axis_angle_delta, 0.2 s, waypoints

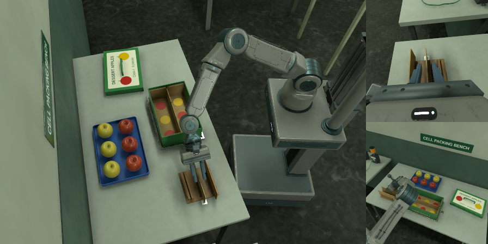R 502 407 93, -23 69 -69, 95 31 0, 26. Base. Camera 554 883 1205, 2 -55 -83, -100 -4 0

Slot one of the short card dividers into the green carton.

position: -0.4 1.4 -1.9
base: 0.0 0.0 0.0
